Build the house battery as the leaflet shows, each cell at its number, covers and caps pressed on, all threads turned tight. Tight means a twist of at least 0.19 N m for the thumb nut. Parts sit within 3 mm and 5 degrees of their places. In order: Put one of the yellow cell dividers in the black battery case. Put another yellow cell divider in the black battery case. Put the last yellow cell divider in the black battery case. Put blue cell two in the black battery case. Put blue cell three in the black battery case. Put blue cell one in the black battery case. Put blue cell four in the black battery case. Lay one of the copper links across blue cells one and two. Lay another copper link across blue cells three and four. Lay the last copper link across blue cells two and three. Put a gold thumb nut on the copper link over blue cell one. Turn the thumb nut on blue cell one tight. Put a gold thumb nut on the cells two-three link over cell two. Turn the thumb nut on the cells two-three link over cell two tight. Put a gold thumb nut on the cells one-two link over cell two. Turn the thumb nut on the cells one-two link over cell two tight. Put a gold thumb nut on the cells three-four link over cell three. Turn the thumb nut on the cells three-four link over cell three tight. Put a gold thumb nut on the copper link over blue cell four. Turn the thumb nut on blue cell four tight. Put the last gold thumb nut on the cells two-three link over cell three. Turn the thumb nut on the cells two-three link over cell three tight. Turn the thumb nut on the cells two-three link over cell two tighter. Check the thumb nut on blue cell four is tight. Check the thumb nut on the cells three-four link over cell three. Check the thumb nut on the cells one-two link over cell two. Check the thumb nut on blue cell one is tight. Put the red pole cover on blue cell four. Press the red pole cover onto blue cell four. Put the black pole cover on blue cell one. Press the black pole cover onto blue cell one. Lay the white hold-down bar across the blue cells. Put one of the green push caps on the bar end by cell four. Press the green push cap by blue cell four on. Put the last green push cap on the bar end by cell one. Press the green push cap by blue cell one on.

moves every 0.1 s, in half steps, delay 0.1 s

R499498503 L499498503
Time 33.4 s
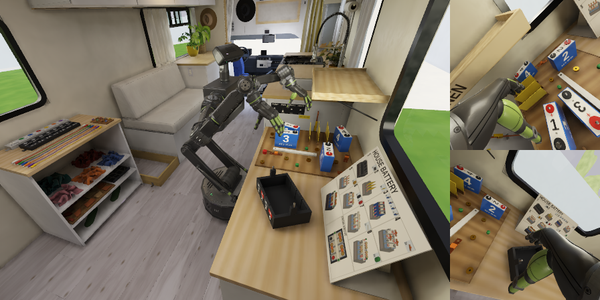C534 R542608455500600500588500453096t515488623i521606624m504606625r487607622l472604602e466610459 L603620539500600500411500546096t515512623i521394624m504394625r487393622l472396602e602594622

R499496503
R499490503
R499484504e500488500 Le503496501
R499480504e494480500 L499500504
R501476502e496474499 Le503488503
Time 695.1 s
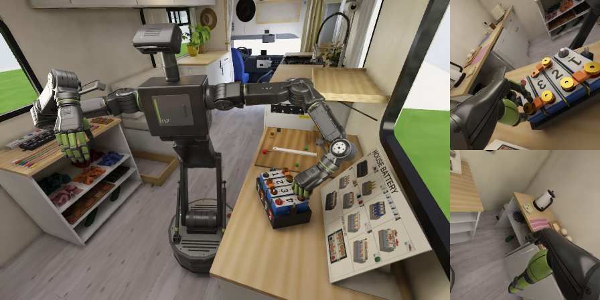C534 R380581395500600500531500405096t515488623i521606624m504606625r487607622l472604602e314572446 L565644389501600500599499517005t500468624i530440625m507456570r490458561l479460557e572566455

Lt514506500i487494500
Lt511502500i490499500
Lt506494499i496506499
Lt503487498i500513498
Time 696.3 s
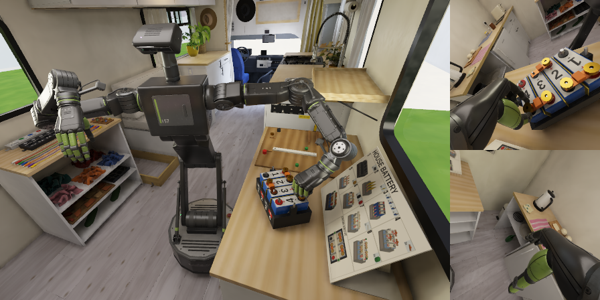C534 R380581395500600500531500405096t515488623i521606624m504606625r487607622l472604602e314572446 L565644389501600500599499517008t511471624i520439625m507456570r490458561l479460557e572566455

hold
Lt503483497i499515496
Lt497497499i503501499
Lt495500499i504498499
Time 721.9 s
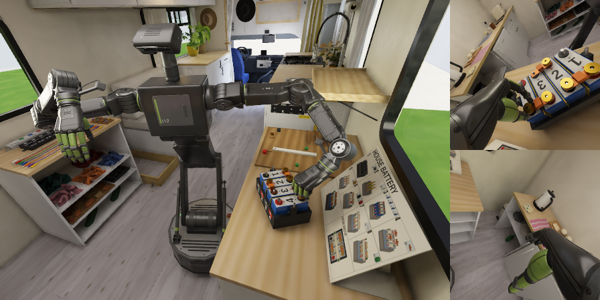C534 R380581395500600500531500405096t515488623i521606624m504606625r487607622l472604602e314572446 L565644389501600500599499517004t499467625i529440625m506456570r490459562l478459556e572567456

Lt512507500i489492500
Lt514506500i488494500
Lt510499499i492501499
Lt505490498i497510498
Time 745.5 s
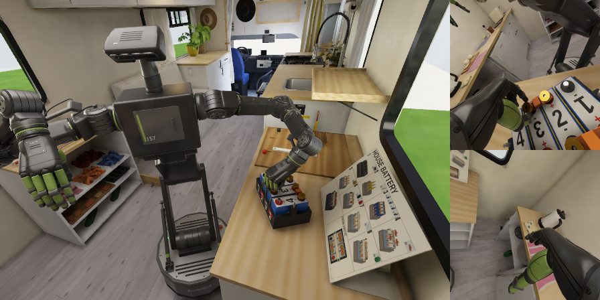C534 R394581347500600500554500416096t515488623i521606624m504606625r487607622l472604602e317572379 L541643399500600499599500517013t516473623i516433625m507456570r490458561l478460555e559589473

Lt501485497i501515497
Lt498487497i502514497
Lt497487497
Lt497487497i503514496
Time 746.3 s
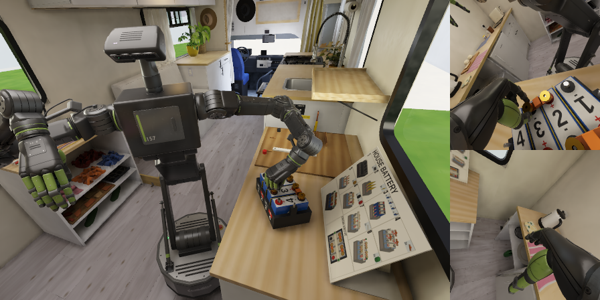C534 R394581347500600500554500416096t515488623i521606624m504606625r487607622l472604602e317572379 L541643399500600499599500517007t510469624i521438625m507456570r490458561l478460555e559589473

Lt499483497i502515496
Lt501483497i499515496
Lt497497500i503502500
Lt495499500i504499500
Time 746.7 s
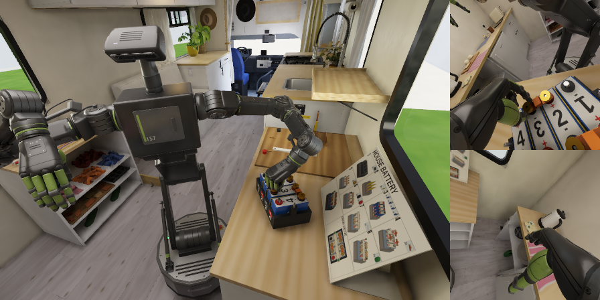C534 R394581347500600500554500416096t515488623i521606624m504606625r487607622l472604602e317572379 L541643399500600499598500517002t504466624i527441626m507456570r490458561l478460555e559589473

Lt495501499i505498499
Lt499504499i501495499
Lt506507500i495492500
Lt513508500i488491501
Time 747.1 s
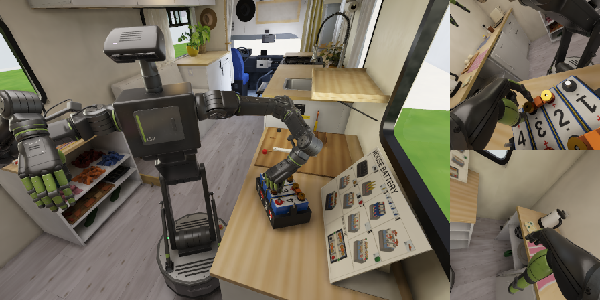C534 R394581347500600500554500416096t515488623i521606624m504606625r487607622l472604602e316572379 L541643399500600499598500517007t502469624i528438624m507456570r490458561l478460555e559589473

Lt515506500i486494501
Lt511500500i491500500
Lt505493498i497508498
Lt502486497i501514497
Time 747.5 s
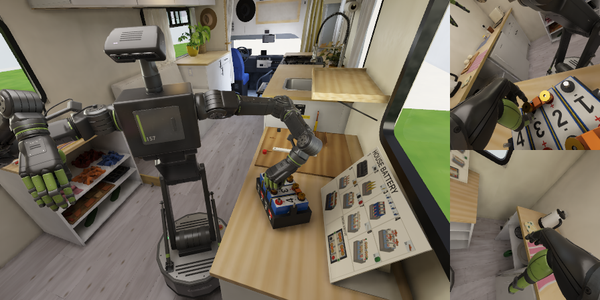C534 R394581347500600500554500416096t515488623i521606624m504606625r487607622l472604602e317572379 L541643399500600499599500517011t516471624i515434625m507456570r490458561l478460555e559589473

Lt501485497i502515497
Lt497487497
Lt497487497i503513496
Lt497486496i504514495
Lt497485496i505514495
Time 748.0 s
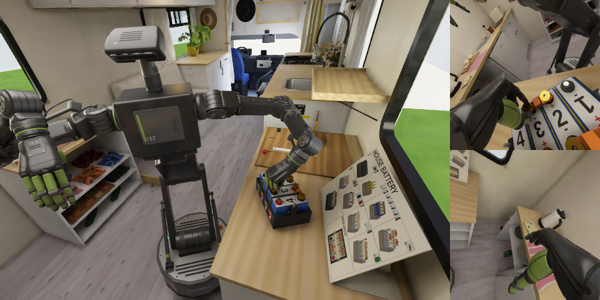C534 R394581347500600500554500416096t515488623i521606624m504606625r487607622l472604602e317572379 L541643399500600499599500517009t515470624i516437625m507456570r490458561l478460555e559589473

Lt497484496
Lt498483497i503515496
Lt499483497i502515496
Lt501483497i501515496
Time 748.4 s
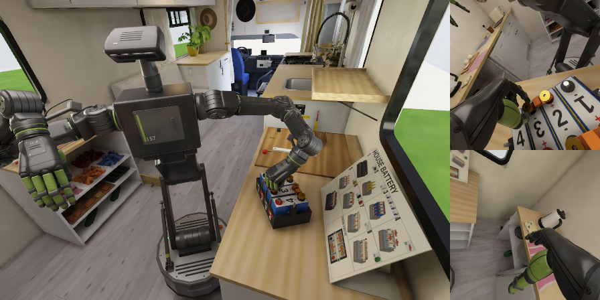C534 R394581347500600500554500416096t515488623i521606624m504606625r487607622l472604602e317572379 L541643399500600499598500517006t508468624i524439625m507456570r490458561l478460555e559589473

Lt502483497i498515496
Lt496498500i503500500
Lt494501500i504498500
Lt497503499i503496499
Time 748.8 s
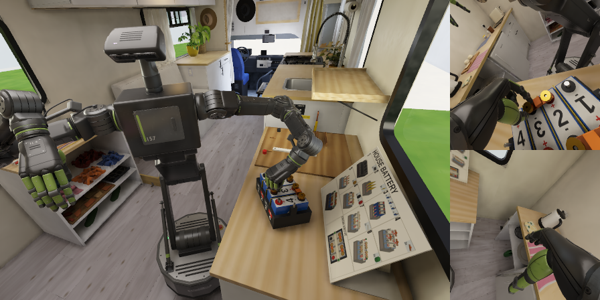C534 R394581347500600500554500416096t515488623i521606624m504606625r487607622l472604602e316572379 L541643399500600499598500517002t502465624i528442626m507456570r490458561l478460555e559589473

Lt503506500i498493500
Lt511508499i491491500
Lt515507500i486492501
Lt513503499i489498500
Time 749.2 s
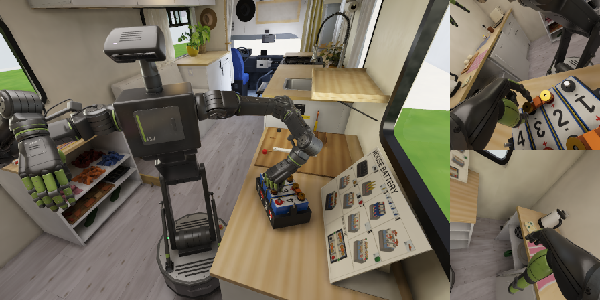C534 R394581347500600500554500416096t515488623i521606624m504606625r487607622l472604602e316572379 L541643399500600499599500517010t504470624i526435625m507456570r490458561l478460555e559589473

Lt507496499i495505499
Lt503488498i500512498
Lt501485497i502515497
Lt498486497i502514497
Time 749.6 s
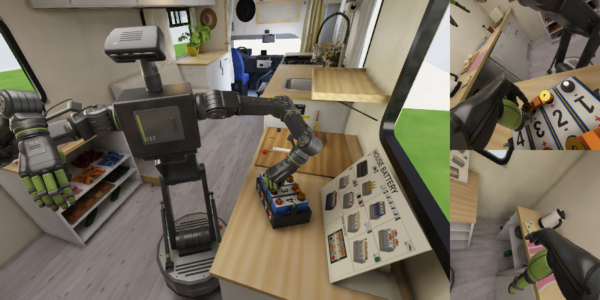C534 R394581347500600500554500416096t515488623i521606624m504606625r487607622l472604602e317572379 L541643399500600499599500517010t517470624i516436625m507456570r490458561l478460555e559589473

Lt497487497
Lt497486496i503514495
Lt497486496i504514495
Lt496484496i504514495
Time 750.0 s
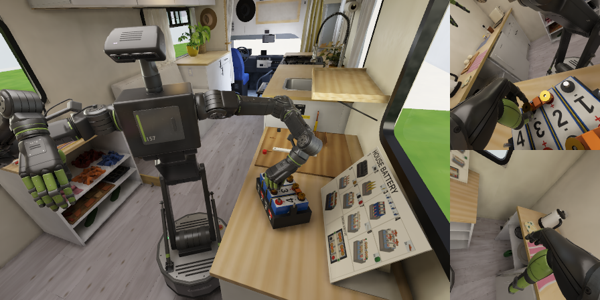C534 R394581347500600500554500416096t515488623i521606624m504606625r487607622l472604602e317572379 L541643399500600499599500517009t514470624i517437625m507456570r490458561l478460555e559589473

Li504515496
Lt498483497
Lt500482497i501515496
Li499515495
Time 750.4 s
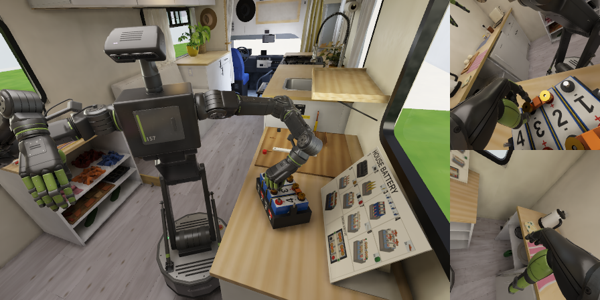C534 R394581347500600500554500416096t515488623i521606624m504606625r487607622l472604602e317572379 L541643399500600499599500517006t508468624i524439625m507456570r490458561l478460555e559589473

Lt496496500i504502500
Lt495500500i505499500
Lt495501499i504497500
Lt500504499i500494500
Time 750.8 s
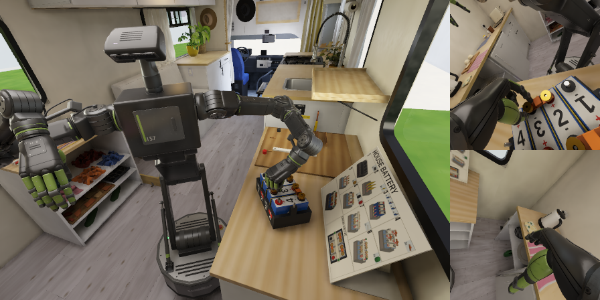C534 R394581347500600500554500416096t515488623i521606624m504606625r487607622l472604602e316572379 L541643399500600499598500517002t501466625i529442625m507456570r490458561l478460555e559589473

Lt507507499i493491500
Lt514507500i488490501
Lt515505500i487494500
Lt510499500i492502500
